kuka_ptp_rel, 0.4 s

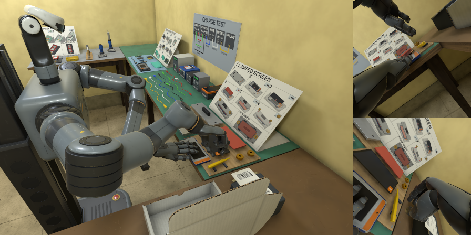R joints 87 94 -99 132 37 -65 71, 567 -307 885, 14 -36 -92, 99 0 15, 13, tips 16 31 123, 25 61 125, 6 62 125, -13 39 64. L joints 82 4 -98 100 24 -99 121, 446 -205 768, 35 1 -94, -94 -1 -35, 28, tips 57 -103 74, 33 -143 96, 6 -151 103, -22 -144 97. Torso joints 503. Base. Camera 228 -766 1398, 30 78 -55, 93 -36 0

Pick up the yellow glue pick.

R: PTP_REL {A1 0.53, A2 -8.52, A3 2.45, A4 -5.25, A5 8.47, A6 -15.11, A7 16.87}
R: GRIP(28.1)
R: SET_index({index_x 0.1, index_y 3.6, index_z 0.1})
R: SET_middle({middle_x 0.0, middle_y 1.4, middle_z -0.2})
R: SET_ring({ring_x 0.2, ring_y 0.8, ring_z 0.9})
L: PTP_REL {A1 -0.74, A2 -0.27, A3 -0.43, A4 -0.91, A5 -0.13, A6 0.91, A7 0.12}
L: GRIP(26.9)
